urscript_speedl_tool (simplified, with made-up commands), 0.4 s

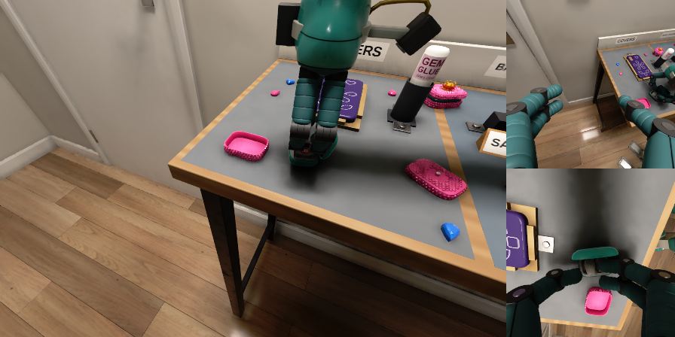R 67 164 225, 0 100 0, -20 0 -98, 19, tips 0 -19 130, 12 17 131, -12 17 131. L -235 -57 307, 51 64 58, 75 -1 -66, 75, tips 0 46 146, 12 -45 147, -12 -45 147. Base. Head -6 45. Camera 192, 0 70 71, 100 0 0

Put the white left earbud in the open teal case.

right: speedl(in_tool([0.000, 0.000, 0.023, 0.00, 0.00, 0.00]), a=5)
right: rq_move(218)
right: set_thumb([0.000, 0.000, 0.000])
right: set_index([0.000, 0.000, 0.000])
right: set_middle([0.000, 0.000, 0.000])
left: speedl(in_tool([0.000, 0.000, 0.000, 0.00, 0.00, 0.00]), a=5)
left: rq_move(103)
left: set_thumb([0.000, 0.000, 0.000])
left: set_index([0.000, 0.000, 0.000])
left: set_middle([0.000, 0.000, 0.000])
set_base([0.000, 0.000, 0.000])
set_head([0.00, 0.00])
